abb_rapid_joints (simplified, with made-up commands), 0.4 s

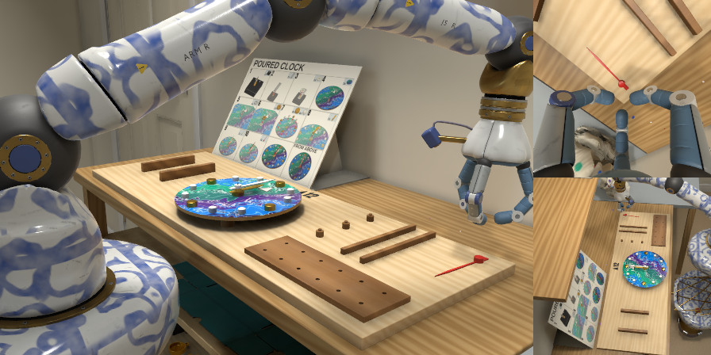R joints 12 57 -15 50 10 79 -35, 623 -199 79, -11 -2 -99, 97 20 -11, 24, tips 0 -20 133, 17 10 132, -17 10 133. Torso joints 491. Base. Camera -56 -595 355, 57 78 -28, 81 -59 -1
MoveAbsJ [12.1,57.3,-15.0,49.9,9.6,79.5,-35.1], v10, fine, tool0;
g_MoveTo 24.0;
Set_thumb [0.0,-20.3,132.9];
Set_index [17.5,9.9,132.1];
Set_middle [-17.1,9.5,132.5];
Set_torso [490.6];
Set_base [0.0,0.0,0.0];

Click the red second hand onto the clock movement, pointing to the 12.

MoveAbsJ [12.2,59.7,-16.7,51.4,13.0,76.7,-21.5], v80, fine, tool0;
g_MoveTo 23.8;
Set_index [17.5,9.9,132.0];
Set_middle [-16.8,9.3,132.4];
Set_base [0.0,-0.1,0.0];
